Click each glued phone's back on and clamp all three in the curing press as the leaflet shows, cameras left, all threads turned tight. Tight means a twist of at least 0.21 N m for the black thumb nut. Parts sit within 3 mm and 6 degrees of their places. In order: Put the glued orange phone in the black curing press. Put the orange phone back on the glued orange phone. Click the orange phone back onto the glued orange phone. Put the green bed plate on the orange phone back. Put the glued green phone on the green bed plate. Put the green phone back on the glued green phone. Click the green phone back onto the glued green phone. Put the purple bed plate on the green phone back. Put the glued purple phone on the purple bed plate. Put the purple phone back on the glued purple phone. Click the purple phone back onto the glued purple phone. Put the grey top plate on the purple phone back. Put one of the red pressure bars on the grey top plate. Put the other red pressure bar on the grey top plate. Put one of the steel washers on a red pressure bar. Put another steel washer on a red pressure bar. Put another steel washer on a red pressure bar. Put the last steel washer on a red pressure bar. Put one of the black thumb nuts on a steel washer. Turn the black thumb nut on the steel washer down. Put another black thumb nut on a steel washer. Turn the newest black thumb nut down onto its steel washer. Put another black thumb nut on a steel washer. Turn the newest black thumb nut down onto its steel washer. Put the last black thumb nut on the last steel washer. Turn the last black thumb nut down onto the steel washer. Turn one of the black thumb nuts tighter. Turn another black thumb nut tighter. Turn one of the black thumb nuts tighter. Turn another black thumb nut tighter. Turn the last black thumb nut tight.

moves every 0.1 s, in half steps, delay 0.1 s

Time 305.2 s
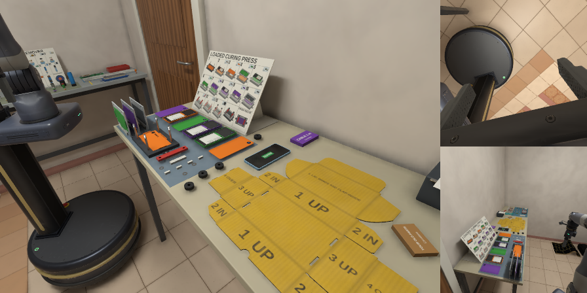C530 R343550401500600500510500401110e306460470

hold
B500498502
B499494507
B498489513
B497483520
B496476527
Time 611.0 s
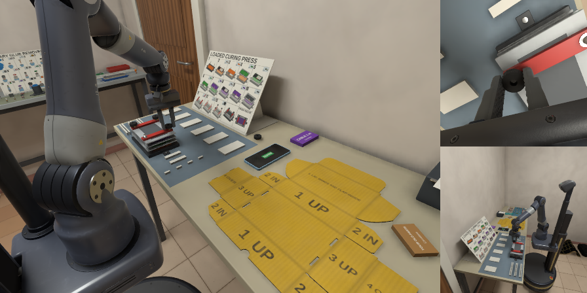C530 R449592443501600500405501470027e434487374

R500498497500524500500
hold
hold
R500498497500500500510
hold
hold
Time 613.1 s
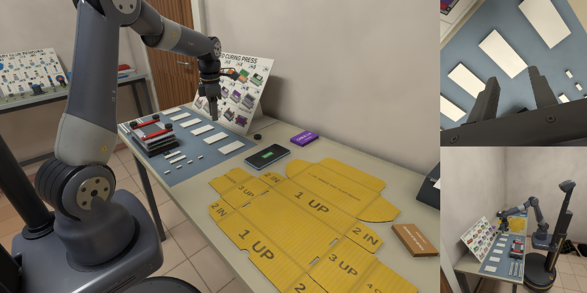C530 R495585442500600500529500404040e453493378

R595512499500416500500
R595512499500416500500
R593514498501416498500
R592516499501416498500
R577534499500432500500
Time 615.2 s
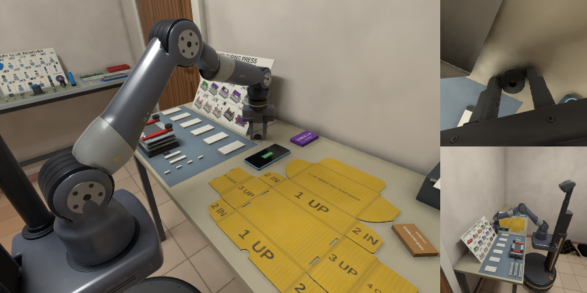C530 R532610442500600500599500486036e478515389

R498502499500500500493
hold
hold
hold
R498502499500500500493
R498502499500500500504
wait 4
R485464487500470500500
R465430476500438500500
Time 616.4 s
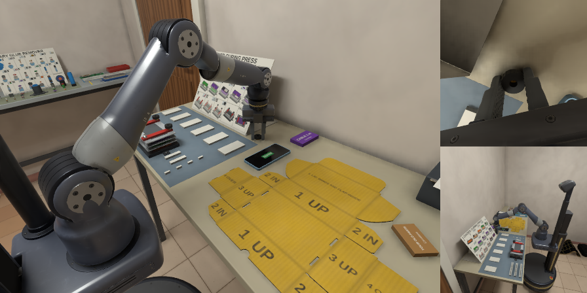C530 R532610442500600500599500486027e478515389

R436432464500428500500
R413464463500432500500
R402478470500434500500
R394480476499434502500
R392480482499436502500
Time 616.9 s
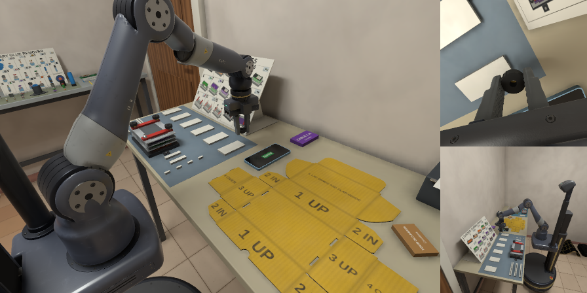C530 R514598435501600500589499545027e464499380

R395480488500436500500
R397480489500436500500
R395480488499436502500
R395480488500438503500
R394480489500438503500
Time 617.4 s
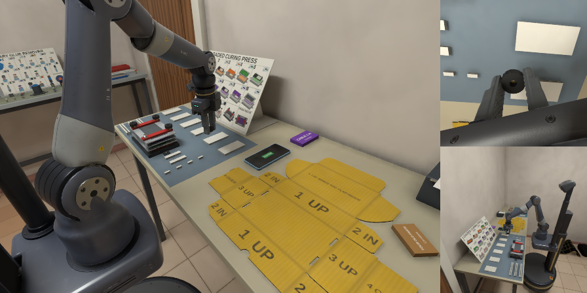C530 R485593431501600500547500588027e447489372

R396480490500438500500
R394480489500436500500
R397480489499438502500
R395480488499436502500
R397482489502438501500
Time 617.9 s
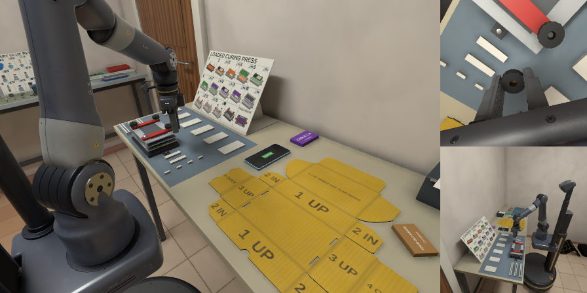C530 R456588429501600500489500599027e434483362

R397486489502438501500
R406500491499444502500
R420512493499452502500
R453512497500472503500
R486504498
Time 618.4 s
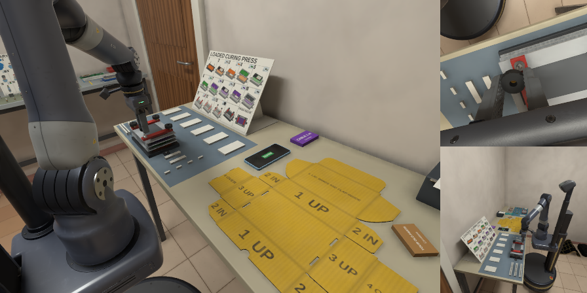C530 R430587427501600500439501579027e427482357

hold
R503498500500500500500
R503500500500498500500
R509506505500488500500
R515514510500478500500
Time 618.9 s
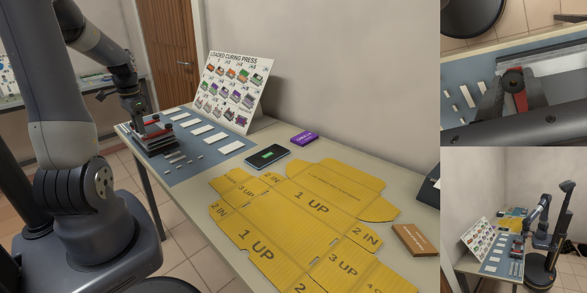C530 R428588427500600500435500576027e427482357

R512514510500470500500
R506510505501466498500
R501508498501464498500
R500508497500462500500
R501508498500462500500
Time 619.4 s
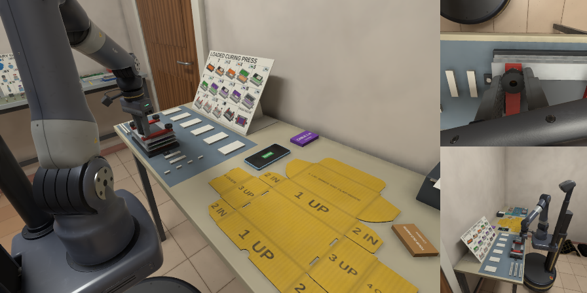C530 R430591429501600500417501555027e427483361

R501508498500466500500
R501504498502480501500
hold
R500502497500498500500
hold
